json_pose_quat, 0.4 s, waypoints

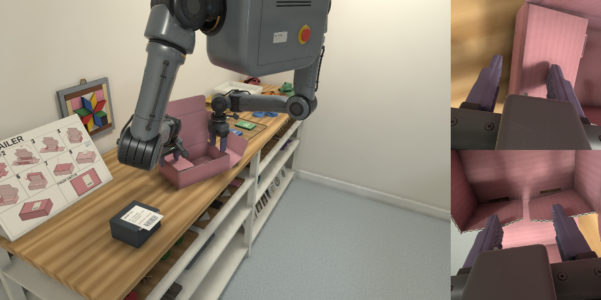R 354 -140 927, 1 0 -100, 100 0 1, 62. L 360 116 939, 38 -16 -91, -7 -99 14, 56. Base. Camera -616 671 1586, 66 -58 -47, -65 -76 3
{"right": {"position": [0.354, -0.140, 0.927], "rotation": [0.005, 0.708, 0.706, 0.003], "gripper": 0.062}, "left": {"position": [0.360, 0.116, 0.939], "rotation": [0.075, 0.977, -0.021, 0.196], "gripper": 0.056}, "base": [0.000, 0.000, 0.000]}

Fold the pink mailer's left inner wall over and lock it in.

{"right": {"position": [0.352, -0.140, 0.923], "rotation": [0.003, 0.708, 0.706, 0.001]}, "left": {"position": [0.360, 0.107, 0.894], "rotation": [0.001, 0.981, -0.004, 0.196], "gripper": 0.026}}
